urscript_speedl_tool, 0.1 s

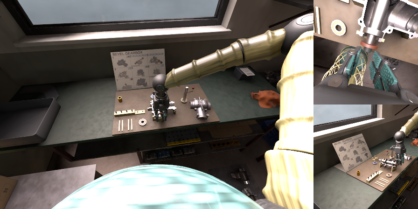R 24 616 446, 1 99 -11, 99 0 15, 34. Base. Head -2 49. Camera 735, 0 75 66, 100 0 0

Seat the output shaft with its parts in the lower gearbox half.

speedl(in_tool([0.042, 0.000, 0.052, -0.01, 0.03, 0.01]), a=5)
rq_move(178)
set_base([0.000, 0.000, 0.00])
set_head([0.00, 0.00])
